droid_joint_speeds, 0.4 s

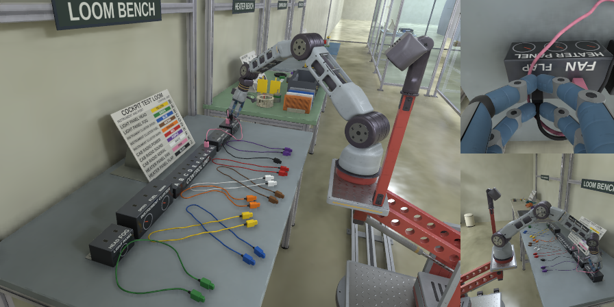R joints 31 47 76 13 43 -129, 932 -352 100, 30 -1 -95, 1 100 -1, 0, tips 18 -5 146, 18 6 145, -18 9 147, -18 -9 147. Torso joints 415. Base. Camera 420 1260 679, 28 -86 -44, -94 -33 4

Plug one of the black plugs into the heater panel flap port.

[0.01, -0.01, 0.03, 0.01, -0.01, -0.01, 1.00, 0.000, 0.000, 0.000, 0.000, 0.000, 0.000, 0.000, 0.000, 0.000, 0.000, 0.000, 0.000, 0.000, 0.000, 0.000, 0.000]
